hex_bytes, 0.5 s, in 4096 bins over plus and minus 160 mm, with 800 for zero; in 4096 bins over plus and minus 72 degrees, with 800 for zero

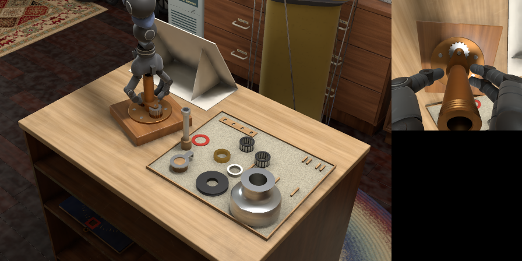R -160 1074 1537, 0 100 1, 85 0 53, 53, tips 0 -38 167, 15 37 168, -15 37 168. Base. Camera 1175, 0 62 78, 100 0 0

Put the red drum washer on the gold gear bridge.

7F78094818007FB80F9FF8008047F9800802804800802804800800800
